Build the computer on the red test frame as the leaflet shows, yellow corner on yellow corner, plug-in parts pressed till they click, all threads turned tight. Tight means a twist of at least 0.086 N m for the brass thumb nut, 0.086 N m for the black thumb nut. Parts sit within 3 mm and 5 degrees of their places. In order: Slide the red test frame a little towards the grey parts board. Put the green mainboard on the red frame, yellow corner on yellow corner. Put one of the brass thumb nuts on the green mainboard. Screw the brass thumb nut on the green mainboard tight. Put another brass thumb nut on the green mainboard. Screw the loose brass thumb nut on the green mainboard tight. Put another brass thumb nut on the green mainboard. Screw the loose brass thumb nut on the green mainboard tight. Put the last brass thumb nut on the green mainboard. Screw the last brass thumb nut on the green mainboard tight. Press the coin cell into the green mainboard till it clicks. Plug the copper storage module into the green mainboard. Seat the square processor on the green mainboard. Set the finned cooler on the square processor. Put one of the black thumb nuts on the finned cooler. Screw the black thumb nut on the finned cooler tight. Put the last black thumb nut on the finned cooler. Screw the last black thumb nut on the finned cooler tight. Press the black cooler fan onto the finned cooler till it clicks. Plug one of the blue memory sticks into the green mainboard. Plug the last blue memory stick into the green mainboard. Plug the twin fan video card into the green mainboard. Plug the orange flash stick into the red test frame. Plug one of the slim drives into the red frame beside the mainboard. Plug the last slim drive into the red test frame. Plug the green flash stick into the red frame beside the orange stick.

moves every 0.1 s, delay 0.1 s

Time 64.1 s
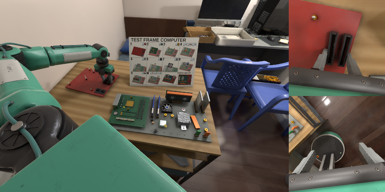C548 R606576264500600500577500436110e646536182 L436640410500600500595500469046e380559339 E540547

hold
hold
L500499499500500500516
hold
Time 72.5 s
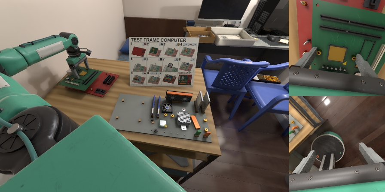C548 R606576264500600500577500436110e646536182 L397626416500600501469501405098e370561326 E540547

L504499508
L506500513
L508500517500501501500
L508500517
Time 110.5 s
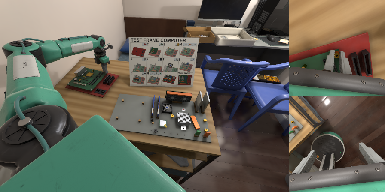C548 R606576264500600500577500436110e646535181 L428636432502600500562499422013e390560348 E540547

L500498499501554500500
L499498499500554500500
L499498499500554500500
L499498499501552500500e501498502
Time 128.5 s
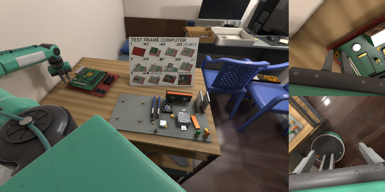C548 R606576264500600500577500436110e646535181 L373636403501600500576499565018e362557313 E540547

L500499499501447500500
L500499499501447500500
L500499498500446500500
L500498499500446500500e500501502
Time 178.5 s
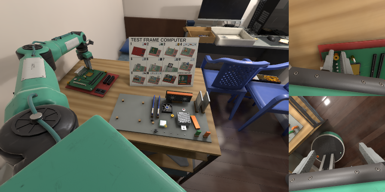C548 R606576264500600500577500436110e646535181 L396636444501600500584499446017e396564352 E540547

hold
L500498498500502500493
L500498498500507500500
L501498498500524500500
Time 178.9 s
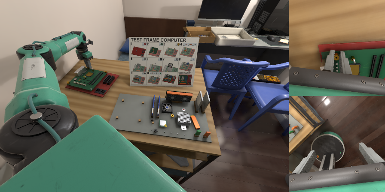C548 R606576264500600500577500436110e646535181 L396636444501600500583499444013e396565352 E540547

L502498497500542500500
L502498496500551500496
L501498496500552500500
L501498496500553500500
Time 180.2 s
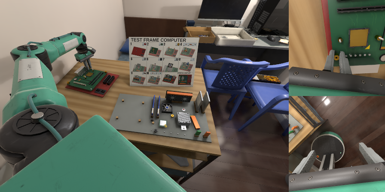C548 R606576264500600500577500436110e646535181 L396636442501600500447500415013e393564350 E540547

L501499500500476500500
L501499501500458500500
L501499502500449500500
L500498502500447500500
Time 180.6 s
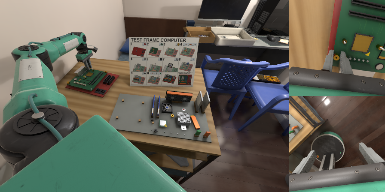C548 R606576264500600500577500436110e646535181 L396636443501600500478500403017e393564350 E540547

L500498501500447500500
L499498501500447500500e506499503
L499498501500447500500
L499498501501450500500
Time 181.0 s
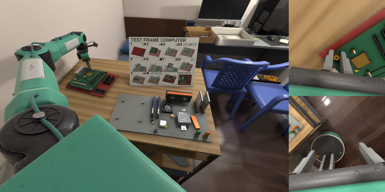C548 R606576264500600500577500436110e646535181 L396636444501600500560499420017e396565352 E540547

L499499500500469501500
L499498499500488500500
L500498498
hold
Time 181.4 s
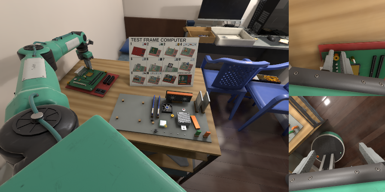C548 R606576264500600500577500436110e646535181 L396636445501600500585499447017e396565352 E540547

hold
L500498499500502500493
L501499499500507501500
L501499498500524500500
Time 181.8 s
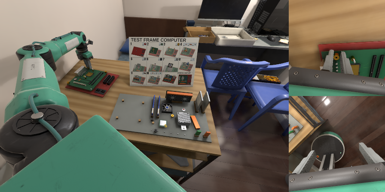C548 R606576264500600500577500436110e646535181 L396636444501600500585499447014e396565352 E540547

L502499497500542500500
L502499496500551500496
L502499496500553500500e499497500
L501499496500553500500
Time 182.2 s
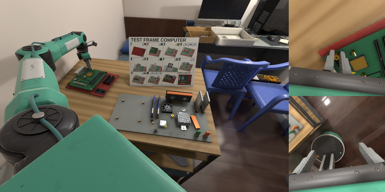C548 R606576264500600500577500436110e646535181 L396636444500600500548500412013e395565351 E540547

L501499496500553500500
L500499496500553500500
L500499496500550500500
L500499497500532500500
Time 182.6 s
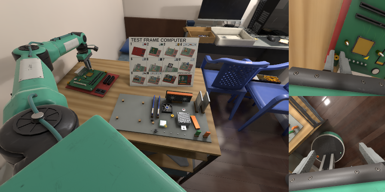C548 R606576264500600500577500436110e646535181 L396636443500600500473500404013e393564350 E540547

hold
L500499498500502500500
hold
hold
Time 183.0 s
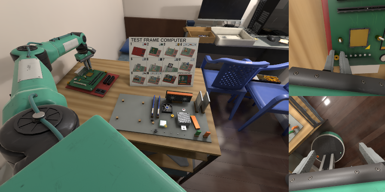C548 R606576264500600500577500436110e646535181 L396636442500600500447500415013e393564350 E540547

L501499499500498500510
L501499499500493500504
L501499500500476500500
L500498501500458500500
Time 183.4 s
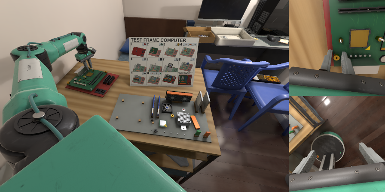C548 R606576264500600500577500436110e646535181 L396636442500600500451500413018e393564350 E540547

L500498502500449500500
L500498502501447500500e506499506
L500498501501447500500
L499497501501447500500
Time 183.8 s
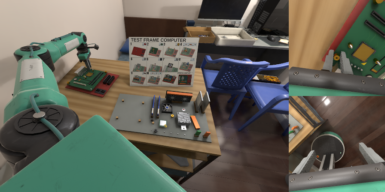C548 R606576264500600500577500436110e646535181 L396636443500600500516500401017e394565351 E540547

L498498501500447500500
L498499501500451500500
L499499500500468500500
hold
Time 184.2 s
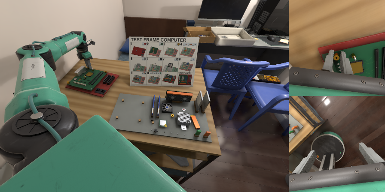C548 R606576264500600500577500436110e646535181 L396636444500600500579500438017e396565352 E540547

hold
hold
hold
L501498498500502500493
L501498498500507500500
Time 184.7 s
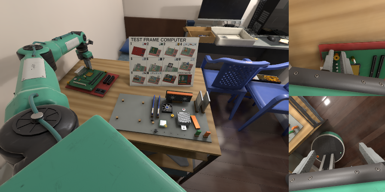C548 R606576264500600500577500436110e646535181 L396636445500600500585500447017e396565352 E540547

L501498498500524500500
L502498497500542500500
L502498496500551500500e499496500
L502498496500553500496
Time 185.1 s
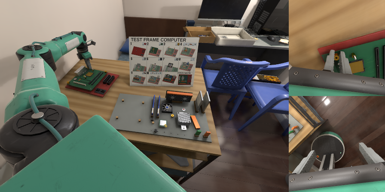C548 R606576264500600500577500436110e646535181 L396636444500600500563500423013e395565352 E540547

L501498496500553499500
L500498496500553500500
L500498496500553500500
L499498496500550500500
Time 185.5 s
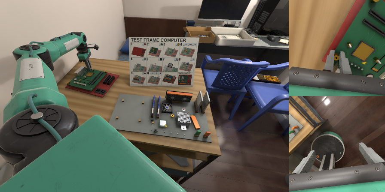C548 R606576264500600500577500436110e646535181 L397636443501600500493500400013e394564351 E540547

L499498497500532500500
hold
L500498499500502500500
hold
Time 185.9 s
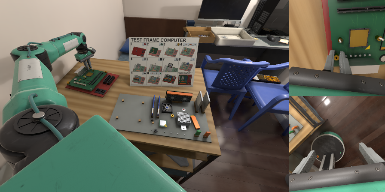C548 R606576264500600500577500436110e646535181 L396636442501600500448500415013e393564350 E540547

hold
L500498499501498500510
L500498499501493500504
L501499500500476500500
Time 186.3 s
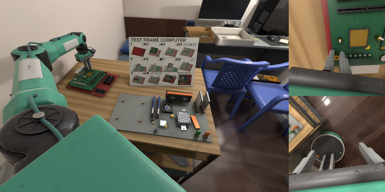C548 R606576264500600500577500436110e646535181 L396636442501600500448500415021e393564350 E540547

L502499501500458500500
L501499502500448500500
L500498501500447500500e506499505
L499498501500447500500
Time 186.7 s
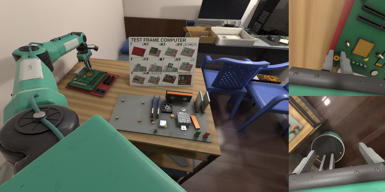C548 R606576264500600500577500436110e646535181 L396636443501600500506500400017e394565351 E540547

L499497502500447501500
L499498501500447500500
L499499501501451500500
L498499500500468500500
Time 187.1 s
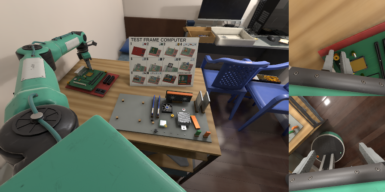C548 R606576264500600500577500436110e646535181 L396636444501600500567499426017e396565352 E540547

hold
L500498498500498500500
L500498498
hold
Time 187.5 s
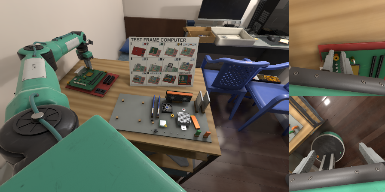C548 R606576264500600500577500436110e646535181 L396636444501600500585499448017e396565352 E540547

L500498498500501500493
L500498498500502500500
L500498498500507500500
L501499497500524500500
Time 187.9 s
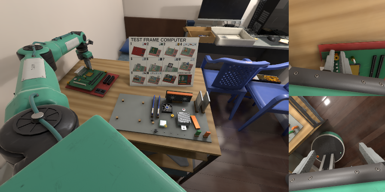C548 R606576264500600500577500436110e646535181 L396636444501600500585499447013e396565352 E540547

L502499497500542500496
L502499496500551500500e500497501
L502499495500553500500
L501499495500553500500
